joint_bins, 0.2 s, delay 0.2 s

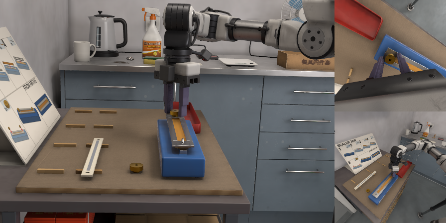R joints 28 91 -84 123 -86 95 -146, 579 220 91, 0 0 -100, -87 49 0, 37. Torso joints 651. Base. Camera 316 1296 349, 25 -94 -23, -96 -26 4

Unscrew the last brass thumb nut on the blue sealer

129 133 129 127 133 126 212 85 122 128 128 128
